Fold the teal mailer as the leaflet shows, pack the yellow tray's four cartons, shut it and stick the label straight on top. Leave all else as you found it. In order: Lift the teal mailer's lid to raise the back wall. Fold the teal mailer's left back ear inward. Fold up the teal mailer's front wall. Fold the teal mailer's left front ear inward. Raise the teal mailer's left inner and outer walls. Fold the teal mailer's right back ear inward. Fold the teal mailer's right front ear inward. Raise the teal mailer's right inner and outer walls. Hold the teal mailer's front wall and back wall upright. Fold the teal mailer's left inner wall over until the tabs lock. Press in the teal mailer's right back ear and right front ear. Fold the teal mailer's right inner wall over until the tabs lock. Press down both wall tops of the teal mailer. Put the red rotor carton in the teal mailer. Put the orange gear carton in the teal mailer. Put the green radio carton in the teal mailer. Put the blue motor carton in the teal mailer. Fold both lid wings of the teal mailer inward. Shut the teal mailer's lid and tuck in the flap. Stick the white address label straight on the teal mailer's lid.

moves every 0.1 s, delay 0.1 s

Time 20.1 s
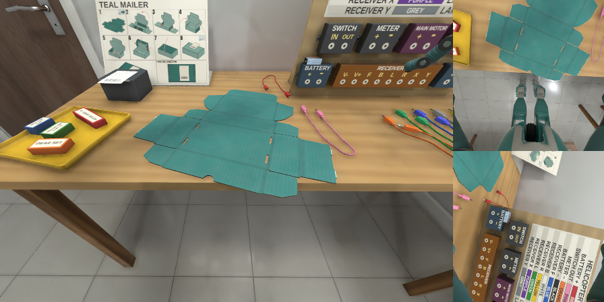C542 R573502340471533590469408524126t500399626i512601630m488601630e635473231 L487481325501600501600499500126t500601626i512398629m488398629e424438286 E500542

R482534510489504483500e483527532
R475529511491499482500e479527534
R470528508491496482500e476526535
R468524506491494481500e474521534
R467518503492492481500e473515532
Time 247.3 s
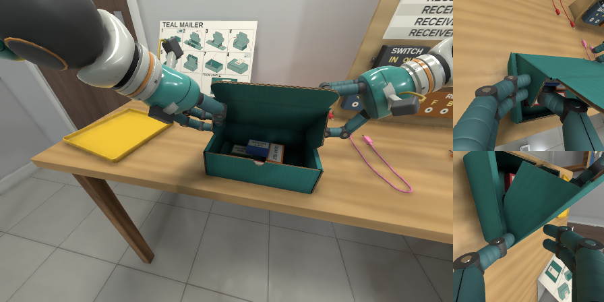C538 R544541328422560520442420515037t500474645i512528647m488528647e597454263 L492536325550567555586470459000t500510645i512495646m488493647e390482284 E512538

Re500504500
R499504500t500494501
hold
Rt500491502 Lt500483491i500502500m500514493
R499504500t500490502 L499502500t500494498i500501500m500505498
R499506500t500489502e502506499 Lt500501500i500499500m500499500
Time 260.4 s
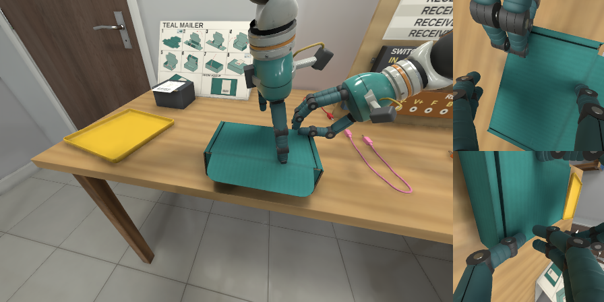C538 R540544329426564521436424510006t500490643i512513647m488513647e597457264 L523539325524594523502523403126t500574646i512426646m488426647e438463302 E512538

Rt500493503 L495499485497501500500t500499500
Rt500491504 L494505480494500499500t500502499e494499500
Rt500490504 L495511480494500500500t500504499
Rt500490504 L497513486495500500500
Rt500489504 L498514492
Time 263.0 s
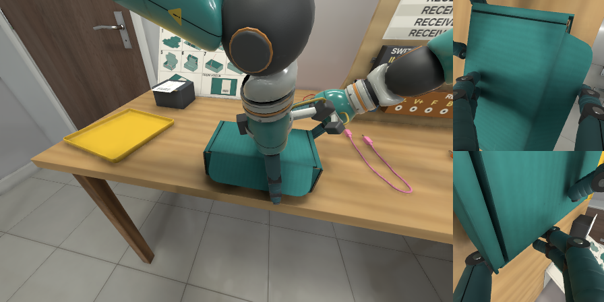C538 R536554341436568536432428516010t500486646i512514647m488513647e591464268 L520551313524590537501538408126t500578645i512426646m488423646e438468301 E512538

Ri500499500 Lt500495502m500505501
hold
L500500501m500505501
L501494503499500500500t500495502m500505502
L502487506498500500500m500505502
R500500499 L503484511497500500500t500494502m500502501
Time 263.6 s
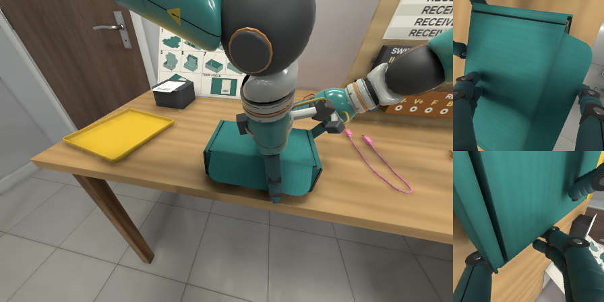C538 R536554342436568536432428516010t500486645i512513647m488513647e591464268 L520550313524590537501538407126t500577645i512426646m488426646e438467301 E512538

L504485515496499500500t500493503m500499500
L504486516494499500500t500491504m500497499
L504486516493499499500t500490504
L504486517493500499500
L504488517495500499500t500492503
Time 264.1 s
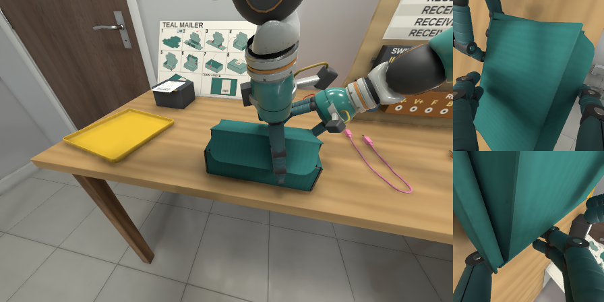C538 R536554342436568536432428516010t500486646i512513647m488513647e590464267 L521542319524593528501528404126t500577645i512426646m488427647e437462301 E512538

Rt500501500i500501500 L504492518t500493503
L504496517502499500500
L503501511
L502505505
L501507501t500497501
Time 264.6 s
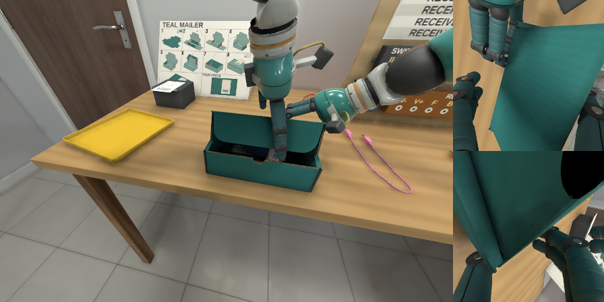C538 R536554342436568536432428516009t500486646i512512647m488513647e590464267 L523539327524594525501526403126t500572647i512426646m488426646e439461301 E512538

Rt500499500 L500507500
Ri500502500 L500505501t500498501
Lt500500501
Lt500501500
hold
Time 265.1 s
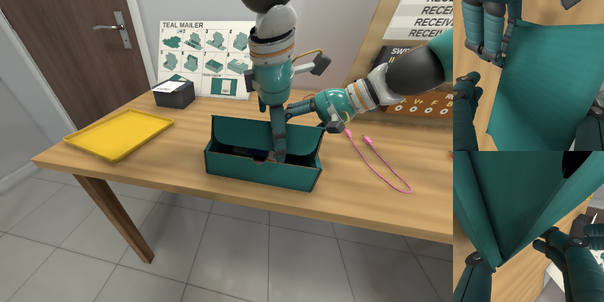C538 R536554342437568537432428516010t500485646i512512646m488513647e590464268 L523541326524594525501526403126t500572647i512426646m488426646e439463301 E512538

Lt500501499
Lt500501499
Ri500502501 Lt500501499
R500499502i500503501e496498503 Lt500501499
R501496505 Lt500501500
R507485502499499501500 Lt500501500
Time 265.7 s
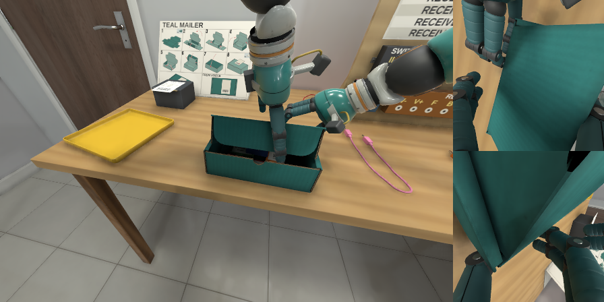C538 R536554342436568536432428516010t500485646i512513647m488513647e590464268 L523541327524594525501526403126t500574646i512426646m488426646e439463302 E512538

R512475496498498501500i500499500 Lt500501500
R510471488496497502500 Lt500501500
R504472481494495504500
R501474477493494505500 Lt500502500
R500477476493494505500
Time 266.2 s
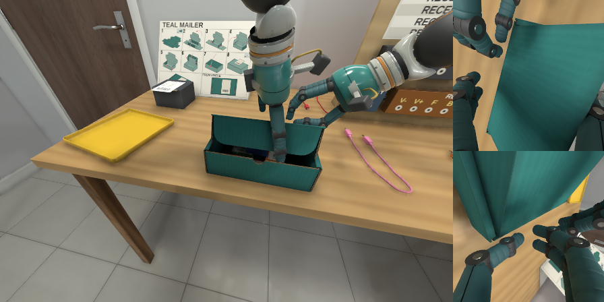C538 R540540337431567528435426517011t500485646i512514647m488513647e594451265 L523541327524594525502526403126t500574646i512426646m488426646e439463302 E512538

R497481474493494505500 Lt500502499
R495484473494495504500
R497491482496496502500
R499497494 Lt500502499
hold
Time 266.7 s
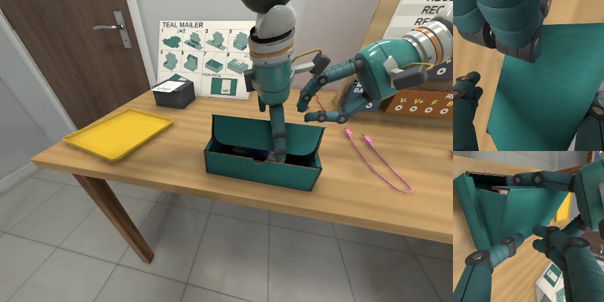C538 R538532324425565515438424519011t500485646i512513647m488513647e597445262 L523541327524594526502526403126t500575646i512426646m488426646e439463302 E512538

hold
hold
Lt500502499
R500502499
R499505496501501501500
R499507494 L501500498503500500500
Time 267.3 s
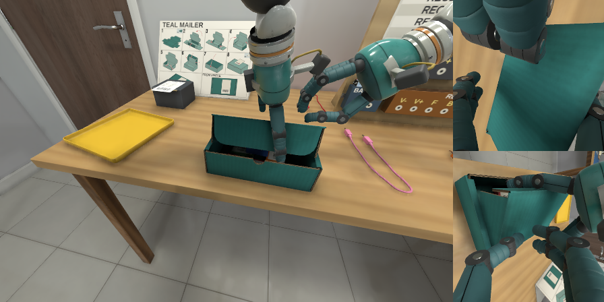C538 R538532324425565515438424519011t500485646i512513647m488513647e598445261 L523541327524594525502526403126t500575645i512426646m488426646e439463302 E512538

R499508493502500500500 L501497496508501500500
R498507493503500499500 L500495496512501500500
R498508492503500499500 L499493495513500500500
R498509493502500499500 L500492495513500499500
R498510493502500499500t500495502 L501493496512500499500t500498501
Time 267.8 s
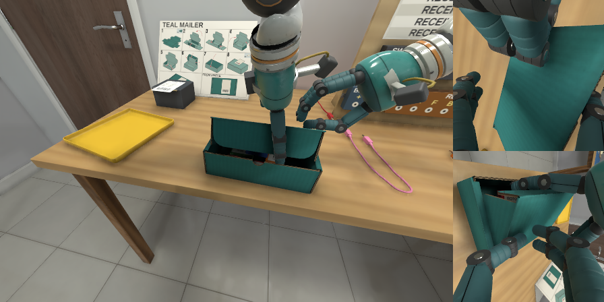C538 R537535321425564519438423516006t500490644i512513647m488513647e601446260 L523539326524589539501540408126t500578644i512426646m488426646e439461302 E512538

R498510493502500499500t500492504 L502494497509499500500
Rt500490504 L502496499504499500500t500496502
Rt500489504 Lt500495502
Rt500489504 Lt500494503
Rt500489504 Lt500493503
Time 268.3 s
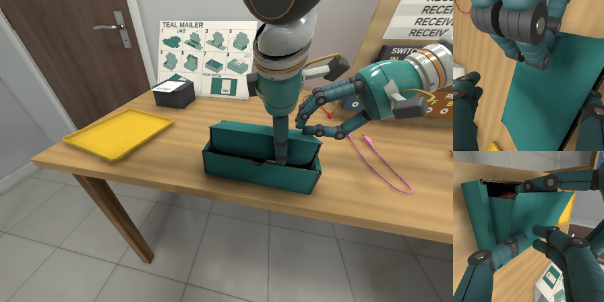C538 R537537319426564521437423514006t500490644i512513647m488513647e602447259 L523537324524583551501552414126t500579644i512426646m488426646e440460302 E512538

Rt500489504
Rt500489504 Lt500493502
Rt500488504 Lt500494502
Lt500494502
Rt500489503
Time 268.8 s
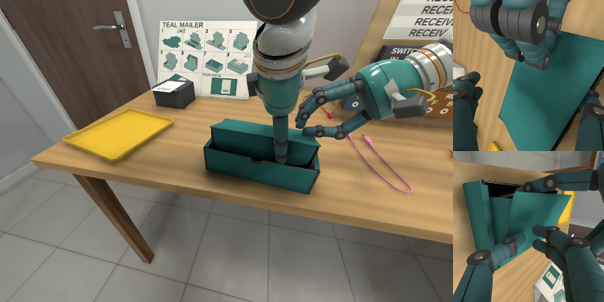C538 R537537319426564521437423514009t500487646i512513647m488513647e602447259 L523537324524583550501552414126t500575645i512426646m488426646e440460302 E512538

L500499500
R499506496500502500500t500489502 L499496498502500500500
R498507493500504500500 L498492495503500500500
R498507492500505500500 L498491492503500500500t500496502
R498507493501504500500t500489503 L498490490502500500500
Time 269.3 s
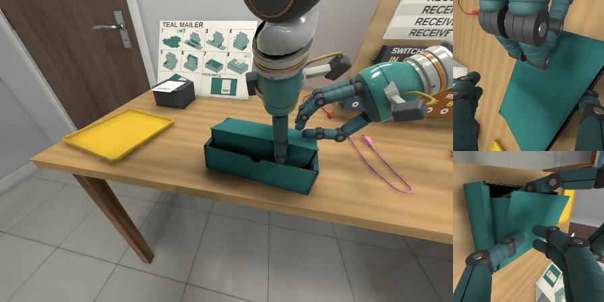C538 R536538318427564524438423516010t500486645i512513647m488513647e604447257 L523535323524581553501554416126t500574646i512426646m488426646e440459302 E512538

R498508494501502500500 L496489487
R499510495 L495488484t500497501
R499509496501500499500 L494488484498499500500t500497501
R499507497502500499500t500496501 L494490486496500500500t500502499e495489499
R499507497502500500500t500498501 L496491489495500500500t500504498
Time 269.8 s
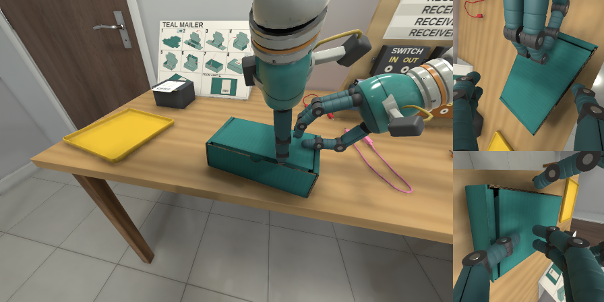C538 R535541316428564527438424516017t500479647i512513647m488513647e606450256 L520529315524581553501555416126t500571647i512426646m488426646e438454301 E512538

R499507497501500500500t500499501 L497493491495500500500
R500505498t500500501 L498497495
Rt500499500 L499499499
R499503500500500500500t500499500
R499502500
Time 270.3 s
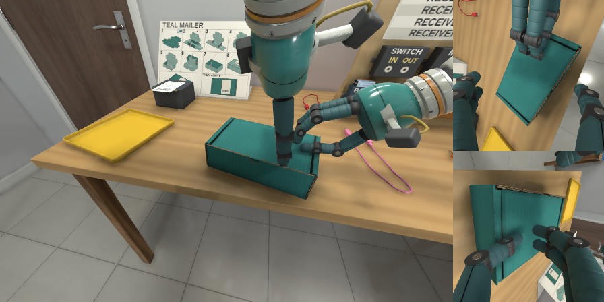C538 R535543315429564529437423515012t500484646i512513647m488513647e607452255 L519527312524584549501550413126t500575645i512426646m488426646e437452301 E512538

Rt500498501
R499500500t500494501i500504500m500505500 L498499502499499499500t500495500i500504500m500505500
R500497500t500484500i500513500m500513500 L486494513492494493500t500487500i500512500m500513500
R501492499t500479500i500514500m500515500 L473489524484488487500i500512500
R502486499t500479499m500511500 L466487530481485483500t500489500i500511500m500512500
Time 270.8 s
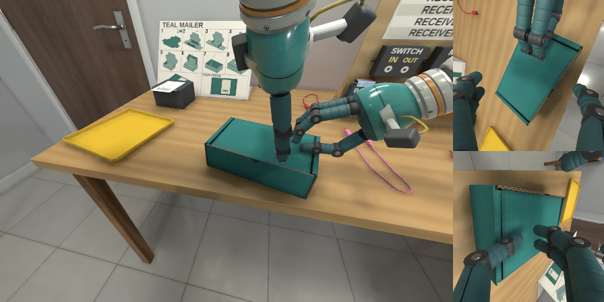C538 R535542315428564529437423515018t500481646i512517647m488517647e607452255 L517525314526585546506546411122t500570646i512431647m488432647e432452301 E512538

R503483499500500499500t500484499 L467488529481485481500t500493500i500511500m500512500
R502486502498501495500t500495500 L468488528483484480500t500495500i500511500m500512500
R500491507495502491500t500506500 L469489527484484480500t500495500i500511500m500512500
R497493509494502489500t500509501 L468493527486484479500t500495500i500511500m500512500
R497494510494503488500t500508500 L468496527487484478500t500493500i500511500m500512500e462509480
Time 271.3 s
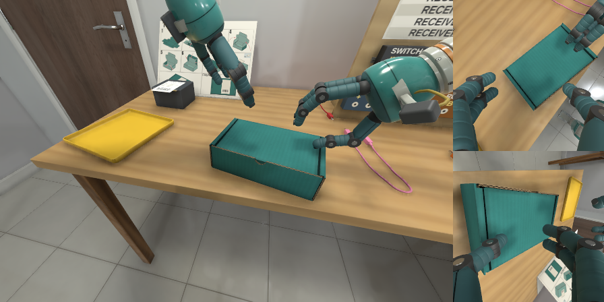C538 R536536316434570527432428518048t500463645i512528647m488528647e603441256 L500519329546585527542506410091t500557646i512448647m488450647e402454294 E512538

R498494510495503488500 L468497526488484477500t500492500i500511500m500512500
R499493510495502489500 L469497526490483477500t500491500i500511500m500512500
R498494509494502489500 L469500526491483477500t500491500i500512500m500512500
R497494509494503488500 L470502526491483478500t500491500i500512500m500512500
R498494509494503488500e464486507 L470505526492482478500t500491500i500512500m500512500
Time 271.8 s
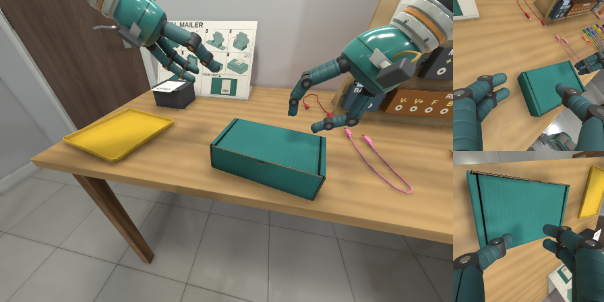C538 R536533321453586521419449529040t500471645i512528647m488528647e577423265 L481516345572563530562462431060t500545646i512466647m488469647e382464281 E512538

R498494509495502488500e474493505 L471507524493481477500t500489500i500513500m500505500
R498495509495502488500e477497505 L471509524494481477500t500488500i500506500m500505500
R498494510494503489500e476498505 L472510524494481478500t500488500i500506500m500504500
R498494510494503489500e475500505 L473512523494480478500t500488500
R499496509495503488500e475502505 L475513521494480478500t500496499i500506499m500504499
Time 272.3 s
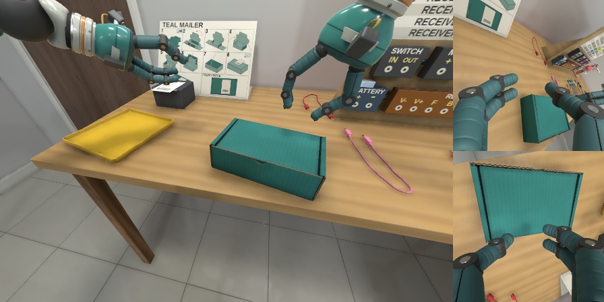C538 R535530326472595514412468536040t500471645i512528647m488528647e566421266 L467519358579538548559431457035t500530646i512478647m488478647e376480272 E512538

R498494509495503488500e476503505 L475514521494480478500t500487495i500512496m500512496
R498495508494503489500e477507506 L475516521494480479500t500496499i500502499m500502499
R498496509494503489500e479510506 L475517522494479479500t500489497i500506498m500506498
R498494510495502489500e482511505 L475514523494478479500t500502502i500494502m500494502
R498498505497501493500e489509504 L475519523493478481500
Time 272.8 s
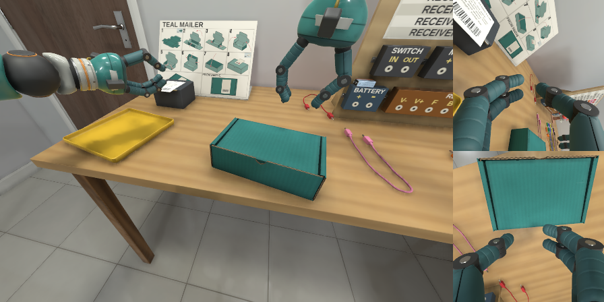C538 R535526331496600504410494543040t500471645i512528647m488528647e552425270 L451527372564513576533406488014t500517643i512486645m488486645e382509261 E512538

L475518524493478482500
L477519522493479483500
L481523520493482485500
L490525517496490492500i500499500
L499525513499496497500
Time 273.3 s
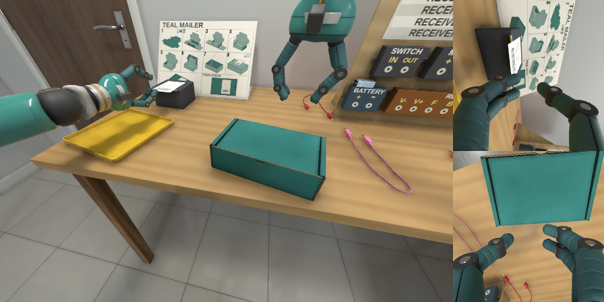C538 R535526332500600502410499544040t500471645i512528647m488528647e551426270 L437539384536509593503400508023t500521645i512481647m488481646e396523259 E512538

L503517507
hold
L500499500
hold
hold
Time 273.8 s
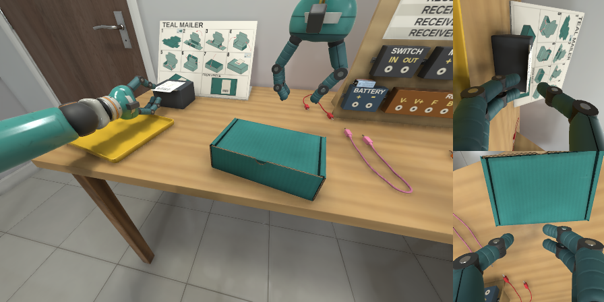C538 R535526332500600502410499544040t500471645i512528647m488528647e551426270 L438545387535508593502400508023t500521645i512480647m488481646e402526260 E512538

hold
hold
L500500499
hold
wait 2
L502501511t500496500i500505500m500504500
